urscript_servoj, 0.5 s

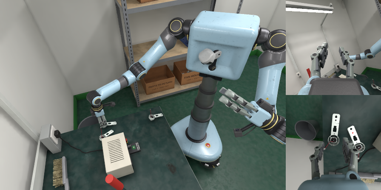R joints 42 30 49 19 -92 17, 539 -543 63, -1 -6 -100, 60 80 -5, 55. L joints 36 9 98 118 -70 -78, 508 88 540, 4 -90 44, -89 -23 -39, 36. Torso joints 460. Camera 967 66 942, -60 -38 -70, -47 88 -8
servoj([0.7347, 0.5246, 0.8487, 0.3365, -1.6034, 0.3042]) # right
rq_move(119) # right
servoj([0.6297, 0.1608, 1.7130, 2.0568, -1.2182, -1.3576]) # left
rq_move(166) # left
set_torso([0.460])

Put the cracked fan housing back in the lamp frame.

servoj([0.7481, 0.5652, 1.0070, 0.3690, -1.7758, 0.3360]) # right
servoj([0.6294, 0.1611, 1.7138, 2.0565, -1.2176, -1.3570]) # left
